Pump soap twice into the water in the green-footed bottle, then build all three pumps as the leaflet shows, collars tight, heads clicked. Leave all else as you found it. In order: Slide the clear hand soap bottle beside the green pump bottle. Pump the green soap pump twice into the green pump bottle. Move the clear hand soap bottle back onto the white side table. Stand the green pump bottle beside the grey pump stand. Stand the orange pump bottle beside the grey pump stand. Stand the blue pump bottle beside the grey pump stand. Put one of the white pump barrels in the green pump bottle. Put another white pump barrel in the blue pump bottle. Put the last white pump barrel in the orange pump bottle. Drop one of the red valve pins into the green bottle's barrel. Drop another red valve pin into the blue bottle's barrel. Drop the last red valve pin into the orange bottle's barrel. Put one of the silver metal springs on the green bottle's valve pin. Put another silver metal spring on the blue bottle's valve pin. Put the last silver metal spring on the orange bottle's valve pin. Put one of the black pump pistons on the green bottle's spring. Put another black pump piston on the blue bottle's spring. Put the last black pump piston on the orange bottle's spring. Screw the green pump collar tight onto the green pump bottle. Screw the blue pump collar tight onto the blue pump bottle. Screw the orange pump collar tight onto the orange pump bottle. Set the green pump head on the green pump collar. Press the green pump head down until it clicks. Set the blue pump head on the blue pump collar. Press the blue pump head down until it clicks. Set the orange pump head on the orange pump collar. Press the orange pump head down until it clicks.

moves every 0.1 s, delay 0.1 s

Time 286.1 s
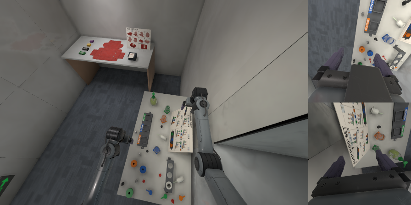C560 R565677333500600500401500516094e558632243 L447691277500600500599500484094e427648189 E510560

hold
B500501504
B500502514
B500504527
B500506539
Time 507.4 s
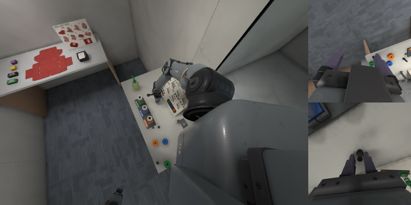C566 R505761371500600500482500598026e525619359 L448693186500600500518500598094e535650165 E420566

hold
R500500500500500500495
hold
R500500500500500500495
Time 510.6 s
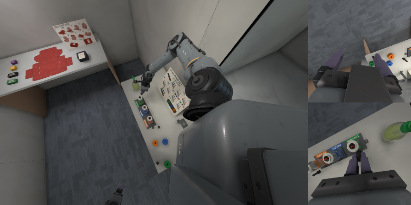C566 R468721378470595494482500598013e532593373 L448693186500600500518500598094e535650165 E420566

R496502493
R491504486
R489504483
R490503486
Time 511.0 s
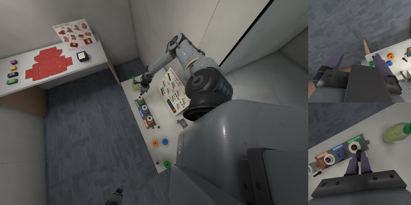C566 R466722375470595495482500598013e531594373 L448693186500600500518500598094e535650165 E420566

R493505491
R496507496
R498507498
R500505500
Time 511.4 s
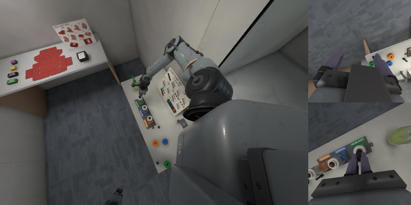C566 R463724371470595494482500598013e528597371 L448693186500600500518500598094e535650165 E420566

R502503501
hold
R501501500501500495500
R499502499501500490500
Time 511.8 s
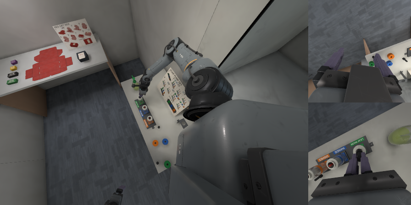C566 R463726371470595494482500598013e528598371 L448693186500600500518500598094e535650165 E420566

R496502499502500487500e475504494
R496502500503500487500
R496501500502500491500
hold
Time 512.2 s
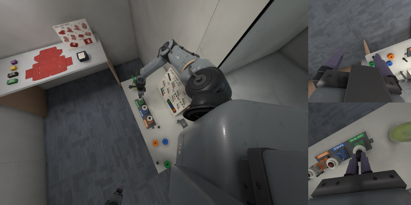C566 R462727371487599497482500598013e519599369 L448693186500600500518500598094e535650165 E420566

hold
hold
hold
R499503500501500497500
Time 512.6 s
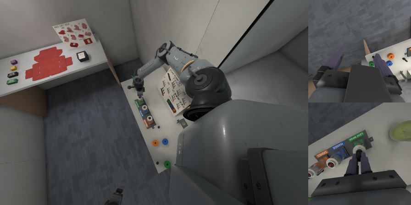C566 R462727370490600498482501598013e517600368 L448693186500600500518500598094e535650165 E420566

R499506500501500494500
R497507499501500494500
R498506500502500494517
R499504500
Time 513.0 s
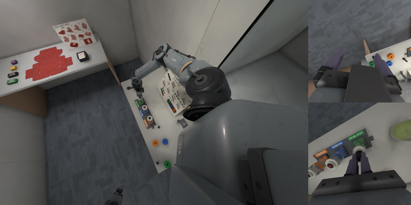C566 R462729370497600499482501598013e512603365 L448693186500600500518500598094e535650165 E420566

R499501499500500499500
R501500500
hold
hold
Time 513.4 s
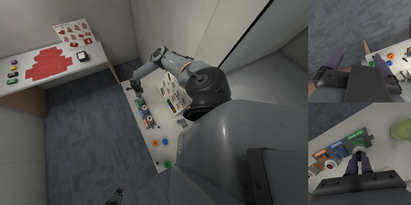C566 R461730370500600500482500598023e510604364 L448693186500600500518500598094e535650165 E420566

hold
hold
hold
hold
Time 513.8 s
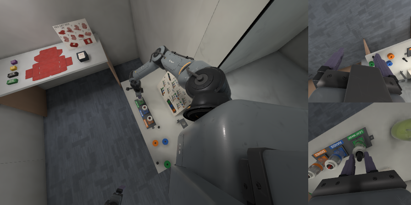C566 R461730370500600500482500598030e510604364 L448693186500600500518500598094e535650165 E420566

hold
hold
hold
hold
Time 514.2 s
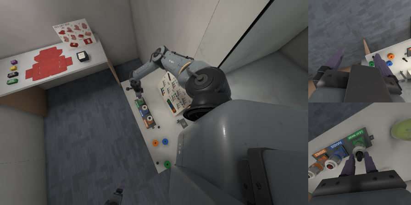C566 R461730370500600500482500598030e510604364 L448693186500600500518500598094e535650165 E420566

hold
hold
hold
hold
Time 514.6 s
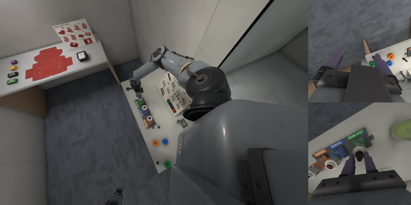C566 R461730370500600500482500598030e510604364 L448693186500600500518500598094e535650165 E420566

hold
R500490500
R500480499
R502477498
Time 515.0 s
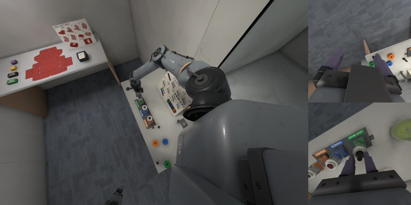C566 R461728370500600499482501598030e510603365 L448693186500600500518500598094e535650165 E420566

R505480494
R509489488
R512497481
R518503474
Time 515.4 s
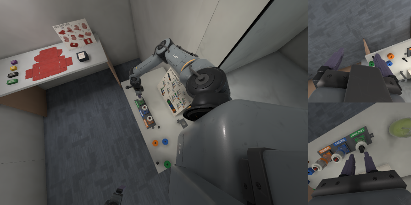C566 R463720367500600500482500598030e515597369 L448693186500600500518500598094e535650165 E420566

R523506469
R526507464
R528507460
R529508458
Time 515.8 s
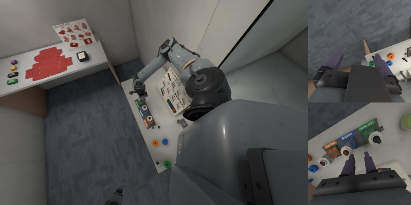C566 R474722351500600500482500598030e522598370 L448693186500600500518500598094e535650165 E420566

R530508459
R529508459
R529508459
R528508459
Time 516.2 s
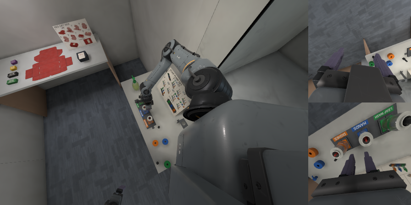C566 R486725335500600500482500598030e524600370 L448693186500600500518500598094e535650165 E420566

R527508461
R524510466500500500500e497514493
R521513471
R518519474
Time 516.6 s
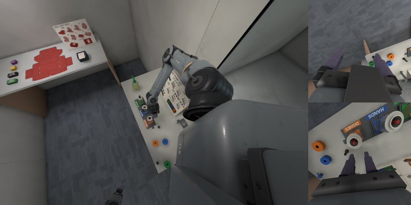C566 R498729318500600500482500598030e524606367 L448693186500600500518500598094e535650165 E420566

R518524476
R517527476
R516527478
R512521482
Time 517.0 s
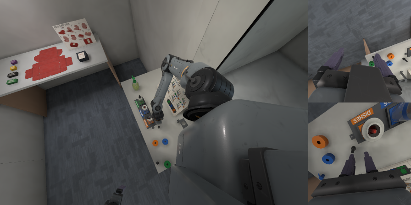C566 R506739307500600500482500598030e523615361 L448693186500600500518500598094e535650165 E420566

R507513488
R504508494
R502504498
hold
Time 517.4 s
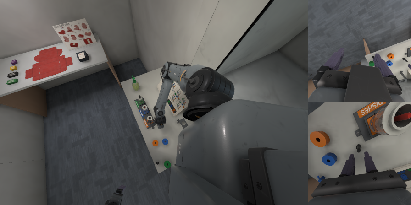C566 R510746301500600500482500598030e522622356 L448693186500600500518500598094e535650165 E420566

hold
hold
R500500500
hold
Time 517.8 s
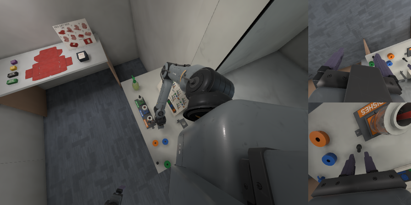C566 R510747301500600500482500598030e522622356 L448693186500600500518500598094e535650165 E420566

hold
hold
R500509499
R499518498
